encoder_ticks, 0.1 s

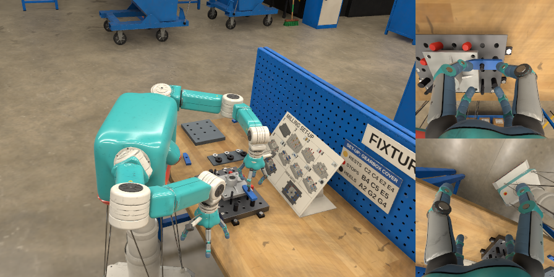R joints 124 101 -124 140 -79 72 133, 289 -357 166, -1 0 -100, -17 98 0, 126, tips 0 -73 123, 72 0 123, 0 72 123, -72 0 123. L joints 88 20 -67 79 -93 95 59, 459 -4 142, 0 0 -100, 96 -29 0, 57, tips 0 35 123, 36 0 123, 0 -36 123, -35 0 123. Torso joints 448. Base. Camera 287 -1224 1079, -1 85 -53, 100 5 6
3456,3195,634,3636,1154,2873,3563,126,0,-73,123,72,0,123,0,72,123,-72,0,123,3047,2278,1285,2951,984,3127,2715,57,0,35,123,36,0,123,0,-36,123,-35,0,123,448,0,0,2048

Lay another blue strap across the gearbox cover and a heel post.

3456,3201,634,3637,1152,2876,3559,126,0,-73,123,72,0,123,0,72,123,-72,0,123,3048,2275,1284,2949,984,3127,2716,57,0,35,123,35,0,123,0,-36,123,-36,0,123,448,-1,0,2048
